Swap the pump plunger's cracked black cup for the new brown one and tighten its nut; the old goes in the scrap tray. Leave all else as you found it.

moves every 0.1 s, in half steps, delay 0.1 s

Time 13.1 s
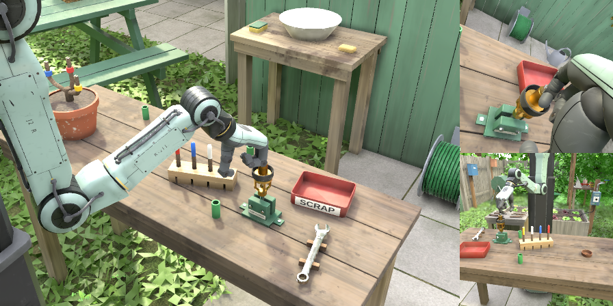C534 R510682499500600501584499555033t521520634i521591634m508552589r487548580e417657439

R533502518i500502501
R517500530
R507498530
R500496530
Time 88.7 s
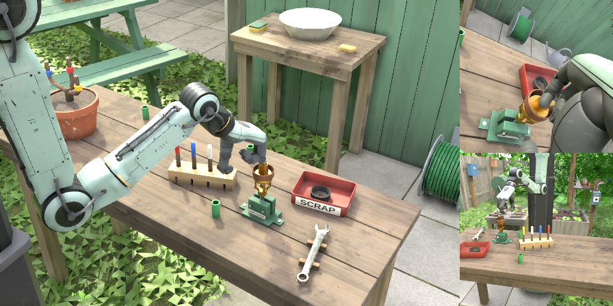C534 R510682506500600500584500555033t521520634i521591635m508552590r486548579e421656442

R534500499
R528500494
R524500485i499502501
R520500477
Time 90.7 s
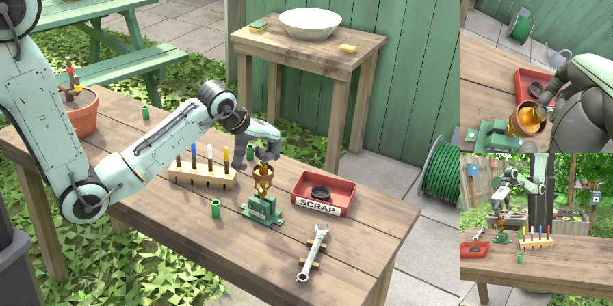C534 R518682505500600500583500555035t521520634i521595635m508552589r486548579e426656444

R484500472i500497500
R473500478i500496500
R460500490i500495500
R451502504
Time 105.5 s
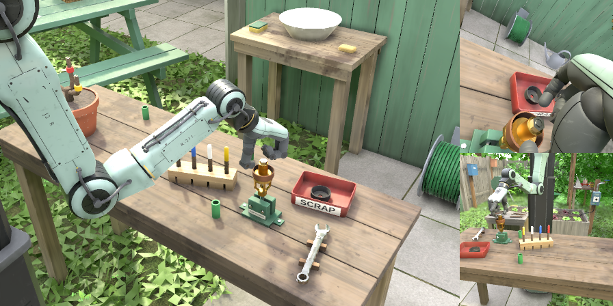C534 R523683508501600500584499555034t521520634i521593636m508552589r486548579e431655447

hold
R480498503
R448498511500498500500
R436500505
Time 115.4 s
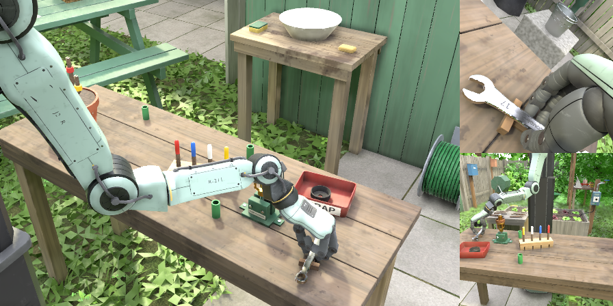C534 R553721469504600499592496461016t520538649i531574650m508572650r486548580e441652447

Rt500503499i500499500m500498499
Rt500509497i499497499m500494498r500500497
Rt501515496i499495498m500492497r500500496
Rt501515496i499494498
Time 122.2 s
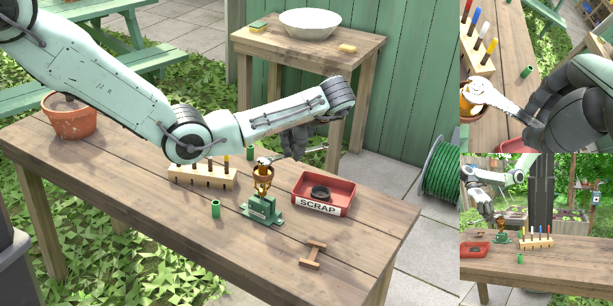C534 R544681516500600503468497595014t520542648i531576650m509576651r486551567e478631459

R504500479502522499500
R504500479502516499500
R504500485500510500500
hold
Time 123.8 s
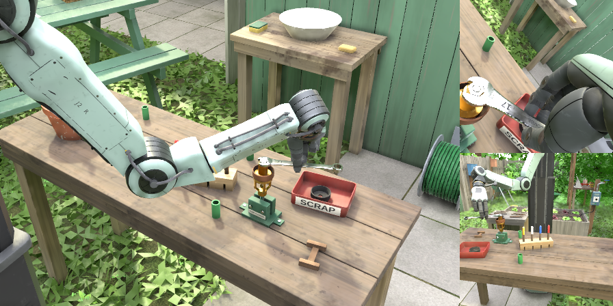C534 R545681504502600503523496597014t521542648i531575650m508575651r486551569e461644450

R496502468500530500500m500493498
R499506466498530501500
R504508465497530502500t499502500m499491497
R506510458496530505500
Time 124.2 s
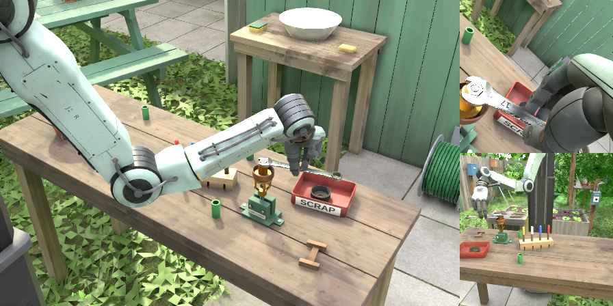C534 R544681499502600503546496588017t520545647i532580651m510582653r486551569e453648447

R504512452496530505500
R500506450498532504500
R496500448498532501500
R491498442497532500500
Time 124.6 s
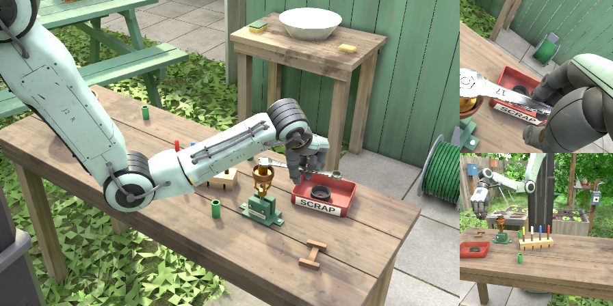C534 R544684494499600502562500578020t520545647i533585651m510584653r486551569e450650446

R490496437499534498500
R489498436502536499500
R486498438502536499500
R476498438500536500500
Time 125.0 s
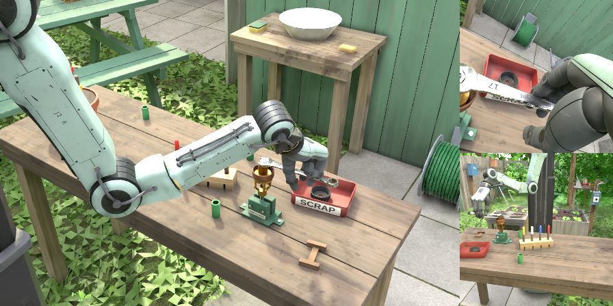C534 R543684487499600501579500561028t520545647i535591652m512592654r486551569e442653444

R467498432500536500500
R461498424500538500500
R456498418502542499500
R492490483502498499500 B500500500
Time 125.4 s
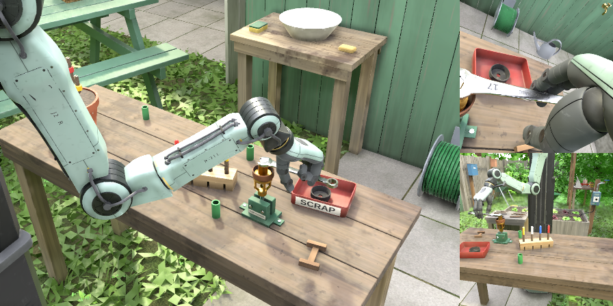C534 R540684486498600500588501548041t520545647i539603651m517608654r486551569e438654443

R498488487502490499500
hold
R480496467505512496500
hold
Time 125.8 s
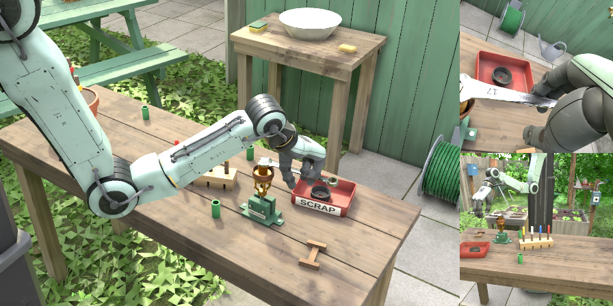C534 R542683488497600500584502553031t520545647i535593652m512596655r486551569e441653445

hold
R483496468
hold
R484496472
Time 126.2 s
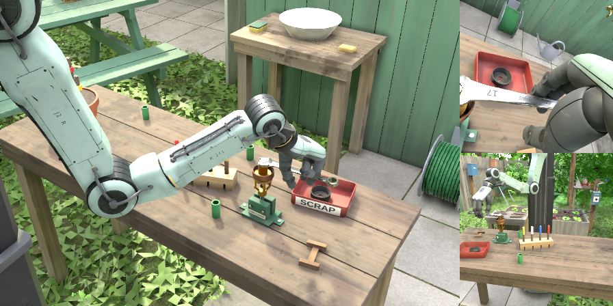C534 R542683488497600501585502553030t520545647i534592652m512596655r486551569e441653445

R485496474
R485496474
R485496474
R486498475
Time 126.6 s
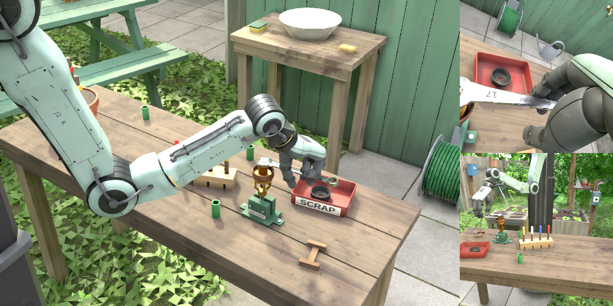C534 R542683489498600501585502552028t520545647i534590652m512594654r486551569e441653445

R488498477
R486498478
hold
hold
hold
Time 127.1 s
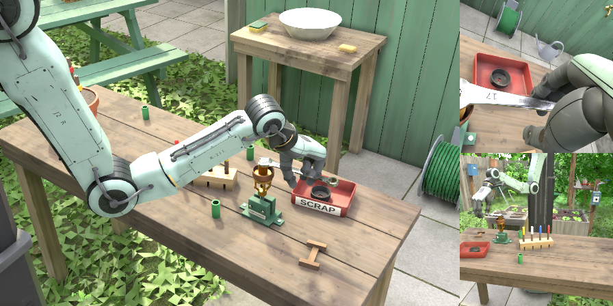C534 R542683489498600501586501552025t520545647i533587652m511591654r486551569e441653445

hold
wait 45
R494500489500488500500
R500504500500472500500
R495502506501466502500
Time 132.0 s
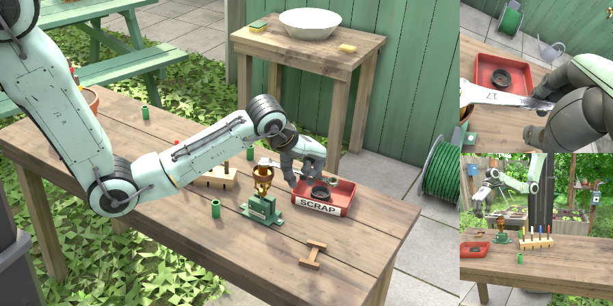C534 R543683490498600500583502556022t520545647i533585651m510587654r486551569e443652445

R486500511501466502500
R479496516502476499500
R475496516502488499500
R484496512502490499500
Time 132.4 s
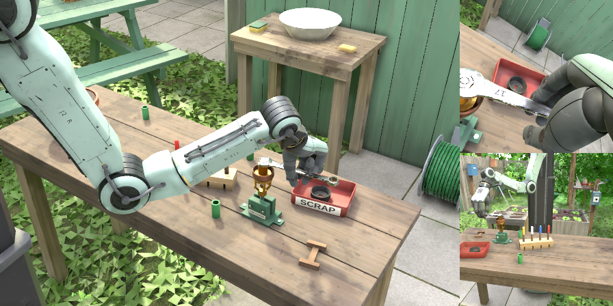C534 R542684492496600500568503573011t520545647i531577650m508573650r486551569e447651446

R496496508502488499500
R501498504502490499500
R500498500
Rt500501500
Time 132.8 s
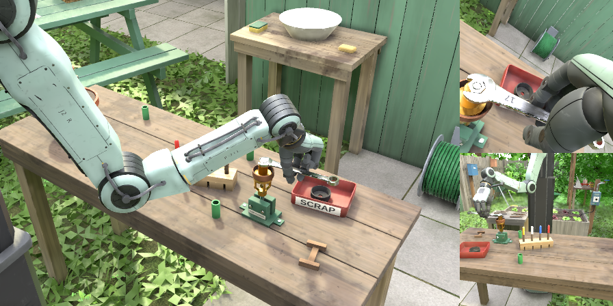C534 R541684495497600500563502578007t520545647i530574650m508569649r486551569e448650447

R499496498500500500500
R499498498i500497500
hold
Rt500501499i500496499m500498499
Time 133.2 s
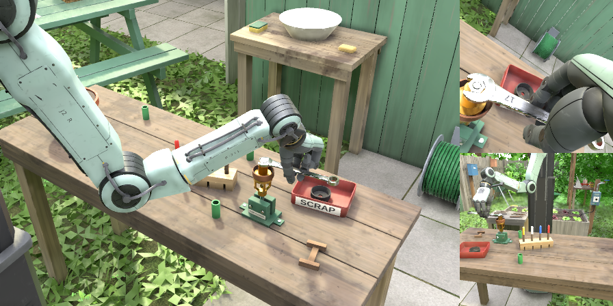C534 R541684495497600500563502578007t520546647i531574650m508569649r486551569e448650447

Ri499495499m500498500
Rt500501500m500498500
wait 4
R504500505500488500500t500502499m500498499r500499500
R507500510500480500500t501507498i499493498m500496498
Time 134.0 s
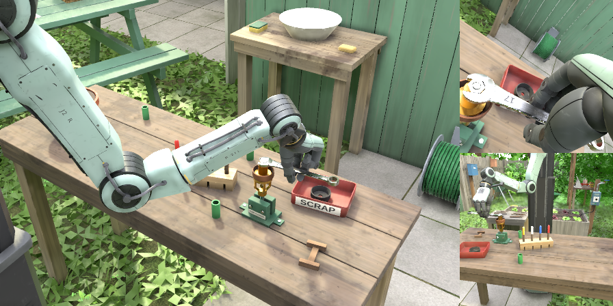C534 R541683495497600500563502578004t520547647i530573650m508568649r486551569e448650447

R508502507502490503500t501509497i499493498m500495498r500500499
R506506501504506505500i499494498m500496499
R505506496504512505500t500506498i500494498m500497499r500501499
R504506495504512505500t500506498
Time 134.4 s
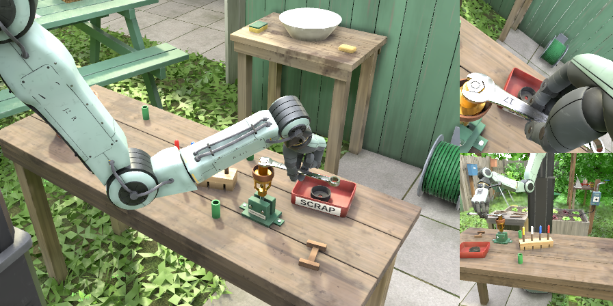C534 R543684496494600501558503582000t521551646i530569649m508564648r486551568e452649447

R503502498502508503500m500497499
Rt500506498i499496499r500500499
hold
Ri499496499m499497499
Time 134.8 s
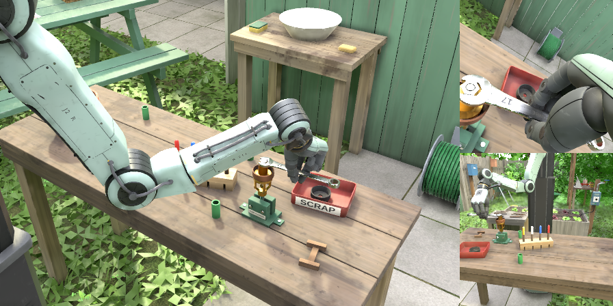C534 R543685496492600503562503578000t521552646i530567649m508563648r486552568e452649447

R502500499
R510498497
R518496494t500507498
R522498493
R521498494i499496499m500497499
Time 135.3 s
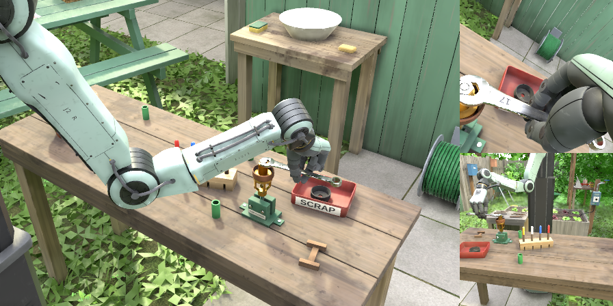C534 R545685496492600502562503578000t521552646i530567649m507562648r486552567e453648447

R522496496
R521496494i499495499
R521498494t500507498
R519498496m500496499
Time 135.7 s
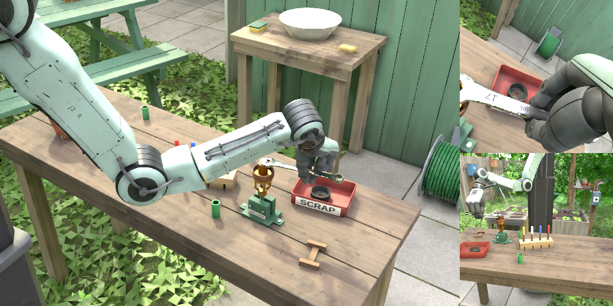C534 R550685494492600503562503578000t521553646i530566649m508562648r486552567e457646447

R510498497
Rt500508497i499495498
R500498500m500495498
hold
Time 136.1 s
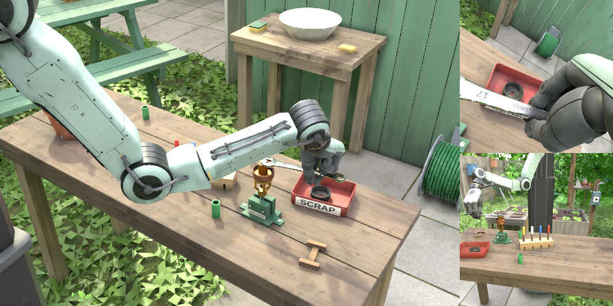C534 R552685494492600503562503578000t521553647i530565649m508562649r486552567e460645447

hold
hold
R493500500
R487500502t500509497
R482500503
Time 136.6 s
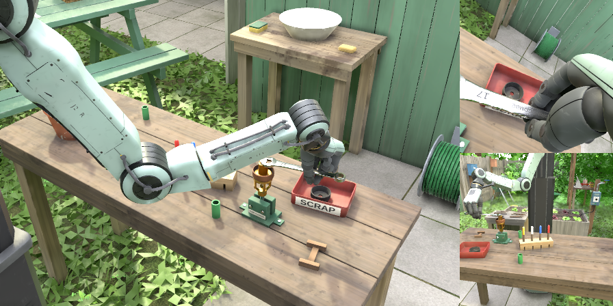C534 R552685494492600503562503578000t521552647i530565649m508561649r486552567e459646447

R479500506
R476500508
R474502509i499494499
R474502509i499494498
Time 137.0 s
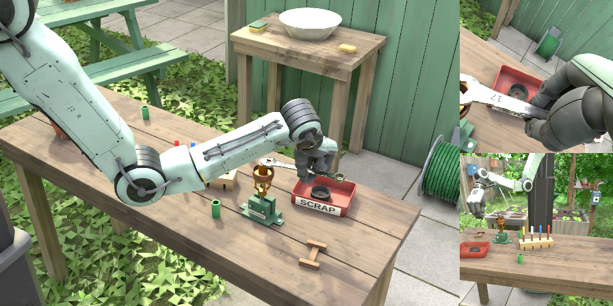C534 R548685495492600502562503578000t521553647i530566649m508561649r486552567e456647447

R474500509i499493498
R474500509t500509497
R476500508
R484500502
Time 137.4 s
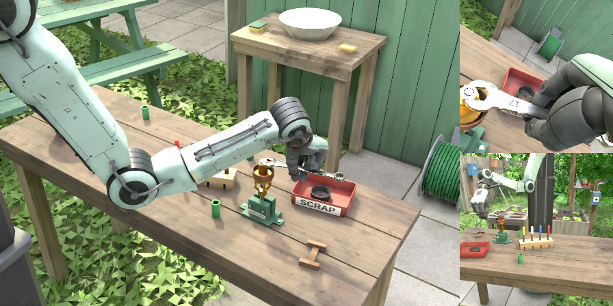C534 R542685498492600502563503578000t521553647i530566650m508561649r486552567e451649448

Ri499492497m499494497
R496500498
hold
R498498497
R502496493
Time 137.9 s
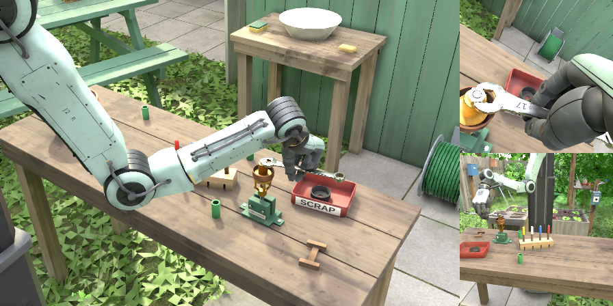C534 R541686498492600502563503578000t521554647i531566650m508561649r486552567e450649448

R510494490
R513494490502498499500
R512494493
R508496497502496499500
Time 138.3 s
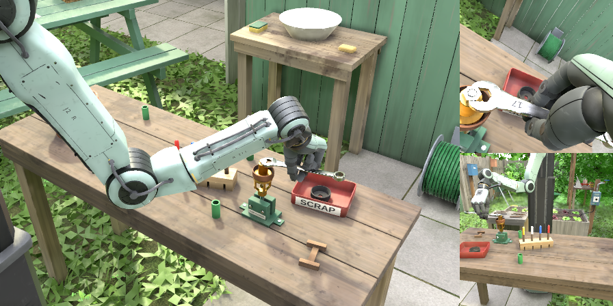C534 R543685498492600502562503578000t521554647i531566650m508561649r486552567e452649447

R504496499
R504498499500496500500
R504498499500496500500
R504498499500496500500
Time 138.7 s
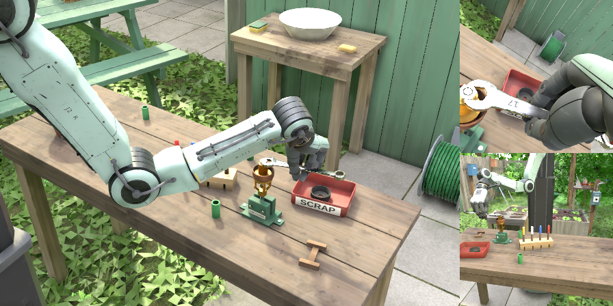C534 R544685498492600502560503580000t521553647i531565649m508561649r486552567e453648448

R504498499500496500500
R504498502500496500500
R504500502503496500500
R504500502503496500500
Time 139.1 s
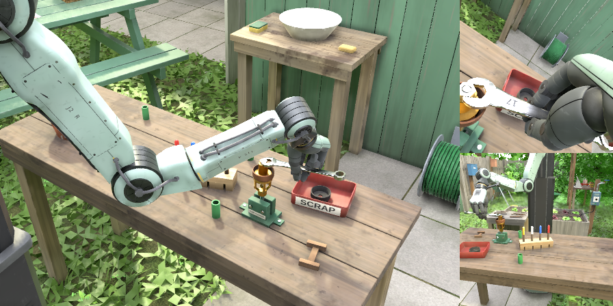C534 R544685498492600502557503582000t521553647i531565649m508561649r486552567e455648448

R503500500500496500500
R501498502
hold
hold
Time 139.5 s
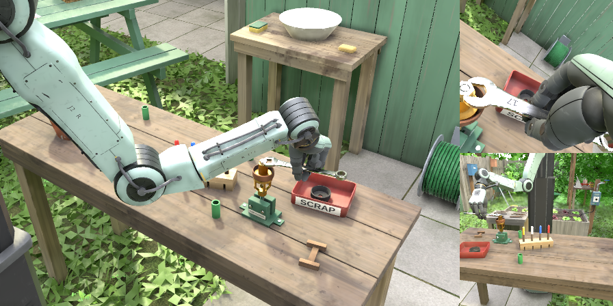C534 R545685498492600502555503583000t521553647i531565649m508561649r486552567e456647448

hold
R501502502500498500500
R501506502500496500500
R500508503500496500500
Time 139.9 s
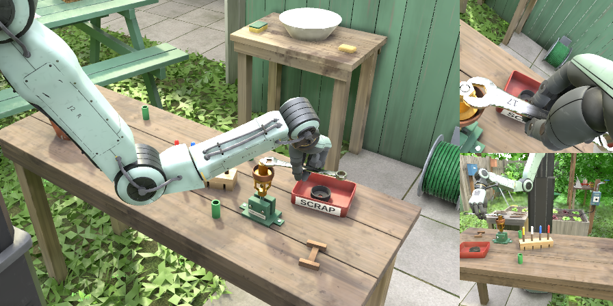C534 R545685498492600502554503584000t521553647i531565649m508561649r486552567e456647448

R495506504500496500500
R491502504
R487500502
R486498501t500510496i499494498
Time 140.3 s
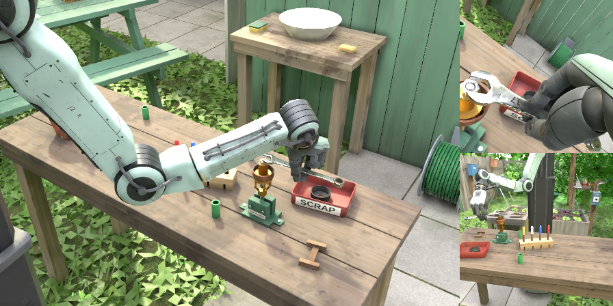C534 R544687499492600502552503585000t521553647i531565649m508561649r486552567e456647448

R487500500
hold
R498498501
hold
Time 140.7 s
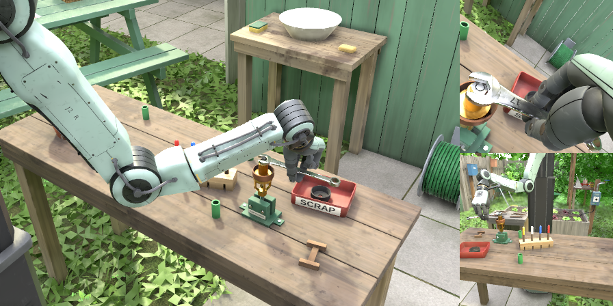C534 R542687499492600502552503585000t521553647i531565649m508561649r486552567e454648448

hold
R504496499499502496500
R509492498498502491500
R509492498498502491500
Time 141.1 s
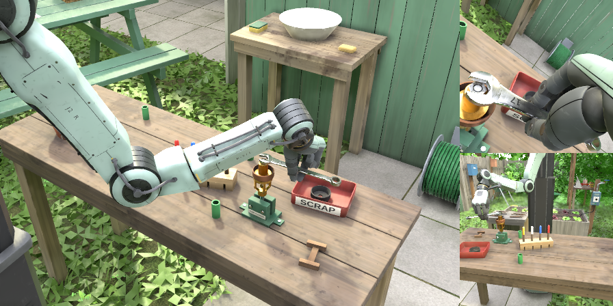C534 R543686499494600501553502585000t521553647i531565649m508561649r486552567e453648448

R510492500500502490500
R512492499499502488500
R512492499497502490500
R512492499498504491500
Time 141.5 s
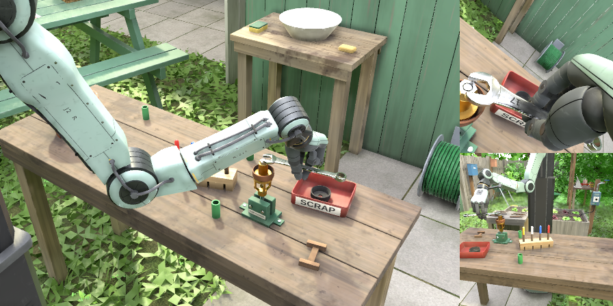C534 R546685499502600500555499584000t521553647i531565649m508561649r486552567e452649448

R510496500500504490500
R512504499500502493500
R512512499499500496500
Rt501510496
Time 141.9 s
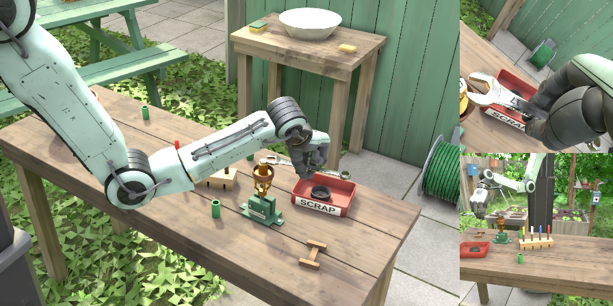C534 R549685499508600499556496583000t521553647i531565649m508561649r486552567e451649448

hold
hold
hold
R500500500
R500500500
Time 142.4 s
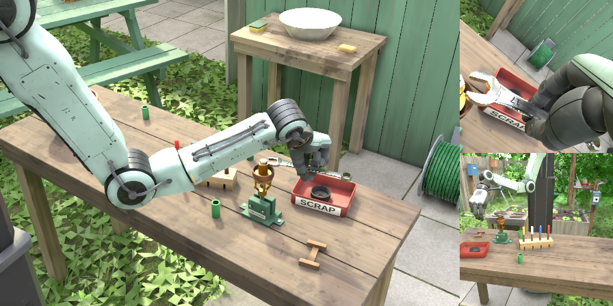C534 R549686499509600499556496583000t521553647i531565649m508561649r486552567e451649448

R497500500
R494500499
R490500500
R488500501
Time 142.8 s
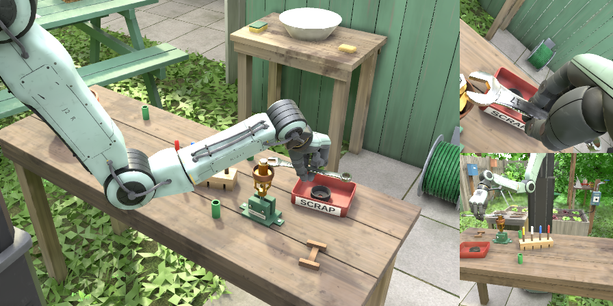C534 R549686499509600499556496583000t521553647i531565649m508561649r486552567e450649448

R488500501
R488498501
R488498501
R487500502
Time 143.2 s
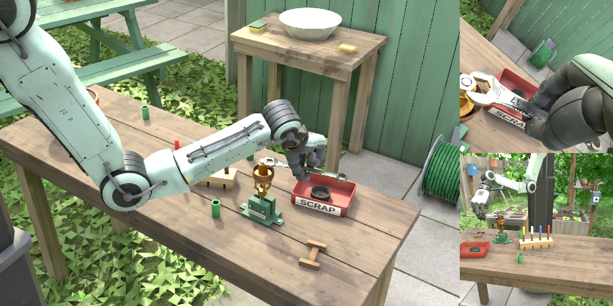C534 R546686499509600499556496583000t521553647i531565649m508561649r486552567e448650447

R486500501
R488500501
R491500502500500503500
hold
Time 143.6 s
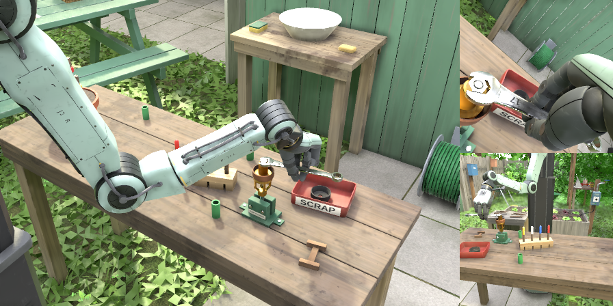C534 R543686499509600499556496583000t521553647i531565649m508561649r486552567e446651447

R497498500500500500500
hold
hold
hold
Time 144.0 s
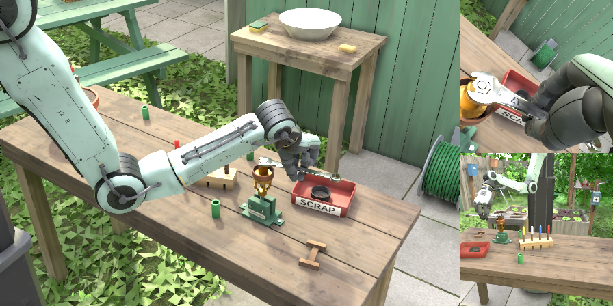C534 R543686499508600499556496583000t521553647i531565649m508561649r486552567e446651447

R498498497500506500500
R497498492500512500500
R493498490500516500500t500509496
R492500489500518500500
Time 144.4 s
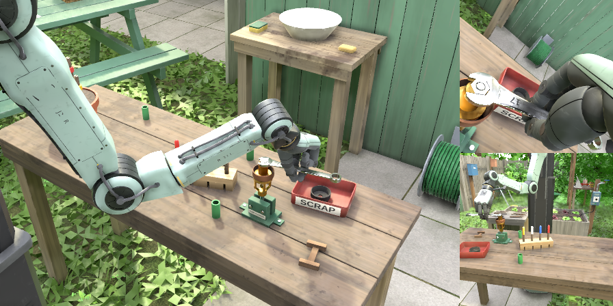C534 R542686498507600499562496578000t521554647i531565650m508562649r486552567e443652447

R491500484500516500500
R490500483500516500500
R490500483500514500500
R488500481499512498500
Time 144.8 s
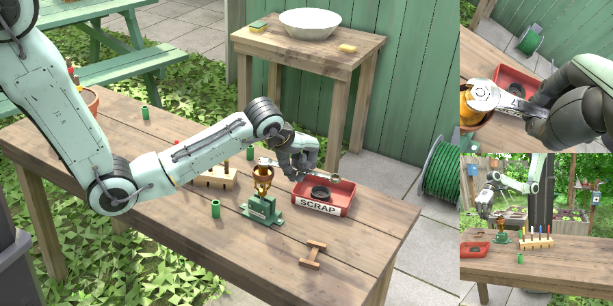C534 R541686498507600498570496571000t521555646i532567650m508565650r486552567e441653446

hold
R493502480t500506498
hold
Ri497490497
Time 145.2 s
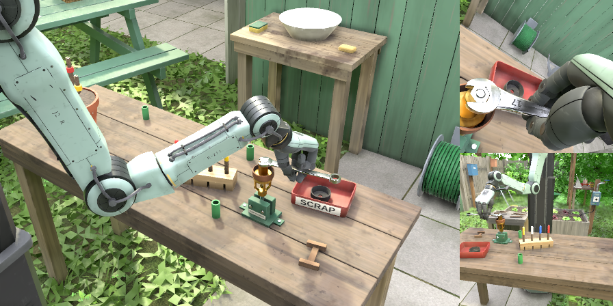C534 R541686497507600497572497569000t521557645i532569650m509567651r486552567e440653446

R494500485
R496500488503494500500
R500502493503486500500
R503502498502482499500
R504500502502480499500
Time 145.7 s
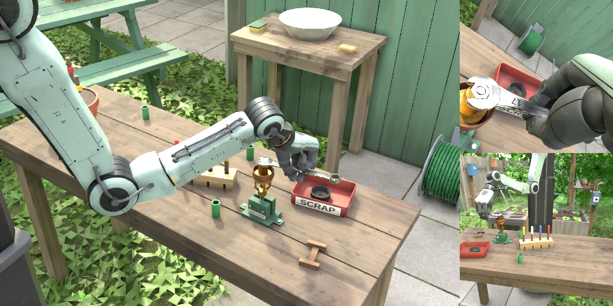C534 R541686498507600498567497574000t521557646i531568650m508565650r486552567e441652447

R505500506502480499500m499492497
R505498506502482499500
R502498506502488499500
hold
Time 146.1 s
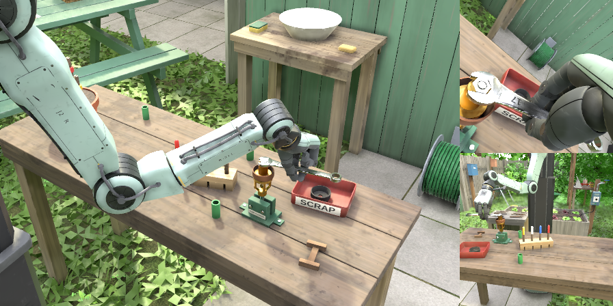C534 R542686499508600499556496583000t521555646i531566650m507562650r486552567e445651447

hold
R500498500
R502498499
R510498497
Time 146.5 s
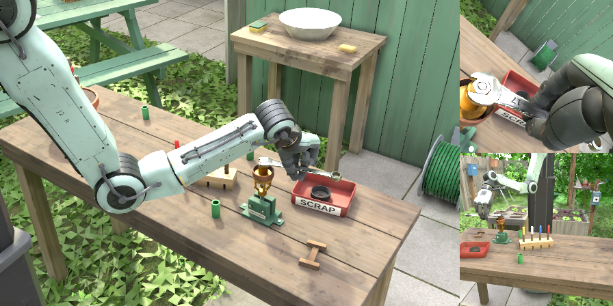C534 R543686499508600500555496583000t520554646i531566650m507562650r486552567e446651447

R518498497
R522496496
R522496496
R522494499i499493498
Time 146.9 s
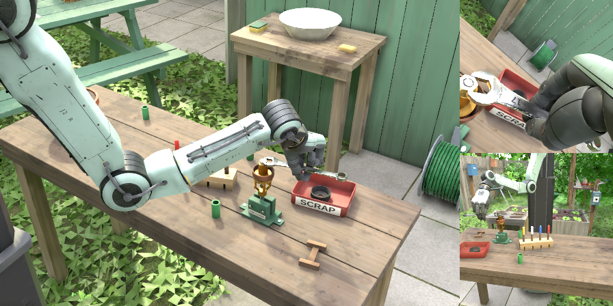C534 R547686499508600500555496583000t520554646i531566650m507562650r486552567e448650447

R519496498
hold
Rm500493496
hold
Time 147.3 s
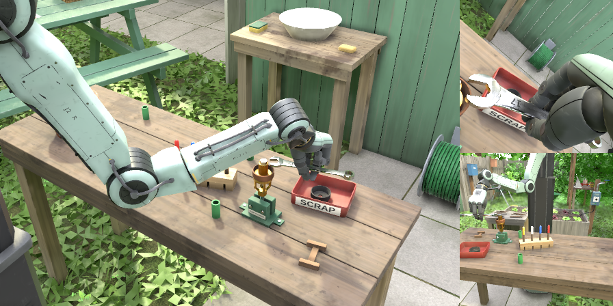C534 R550685498508600500555496583000t520554647i531565650m508562650r486552567e452649448

R500498500
R502500499500504500500t500509497
R501504492500516500500
R500508483500530500500
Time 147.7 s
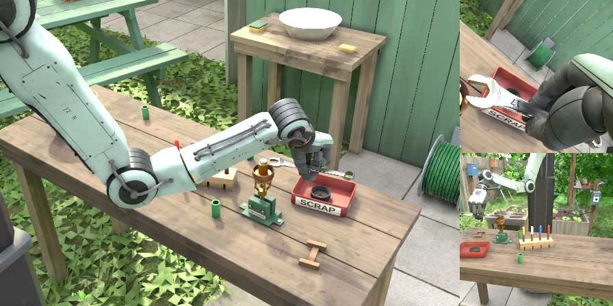C534 R550685498508600499558496581000t521554647i531565650m508561649r486552567e452649448

R500516470500546500500
R501526462500560500500
R502532459500568500500
R504536459500568500500
